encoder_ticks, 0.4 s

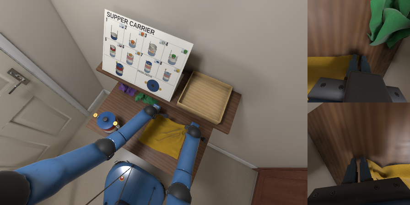R joints -4 22 56 0 -52 -83, 647 -174 22, 43 3 -90, -90 4 -42, 12. L joints -14 25 51 -3 -50 102, 646 81 22, 43 -7 -90, 90 -6 44, 12. Torso joints 786. Base. Camera 293 -51 1037, 36 17 -92, 47 -88 2
1998,2300,2680,2043,1452,1100,12,1885,2329,2630,2011,1478,3205,12,786,0,0,2048

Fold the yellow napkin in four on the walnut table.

1998,2307,2657,2036,1503,1103,12,1886,2339,2601,2000,1535,3211,12,786,0,0,2048
